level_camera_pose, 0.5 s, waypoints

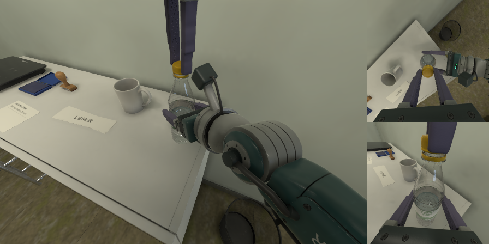R -10 231 261, -40 45 80, 90 0 44, 61. L -5 107 249, 0 100 0, 52 0 -85, 31. Camera 328, 0 73 68, 100 0 0
R498558315460545580590500544061 L499527312500600500552500415031

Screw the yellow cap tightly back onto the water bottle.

R498558315461545580590500544051 L498527312499600500447500415001
